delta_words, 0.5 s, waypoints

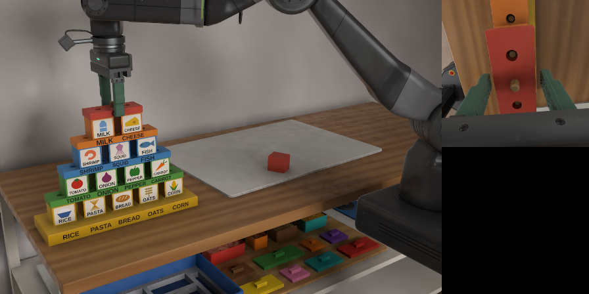R -232 279 1059, 0 100 0, -55 0 83, 60. Base. Camera 541, 0 33 94, 100 -1 0

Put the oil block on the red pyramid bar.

R right 70 up 29 away 48 cw 8 B500500500
